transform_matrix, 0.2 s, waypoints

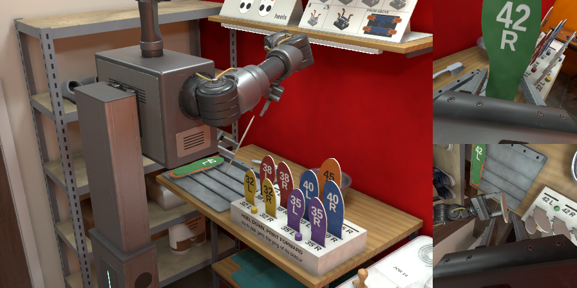R 550 86 1125, -24 35 -91, 51 -75 -42, 32. L 490 157 957, 51 -75 -42, -84 -54 -5, 71. Base. Camera -682 -1155 1722, 59 71 -39, 76 -65 -4
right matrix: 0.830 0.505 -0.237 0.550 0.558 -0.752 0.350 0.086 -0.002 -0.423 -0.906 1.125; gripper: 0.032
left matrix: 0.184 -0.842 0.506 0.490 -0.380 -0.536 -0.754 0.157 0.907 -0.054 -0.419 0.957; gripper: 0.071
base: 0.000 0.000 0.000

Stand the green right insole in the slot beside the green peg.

right matrix: 0.829 0.506 -0.238 0.547 0.559 -0.752 0.350 0.090 -0.002 -0.423 -0.906 1.116
left matrix: 0.184 -0.842 0.506 0.490 -0.380 -0.536 -0.754 0.156 0.907 -0.054 -0.419 0.957; gripper: 0.063
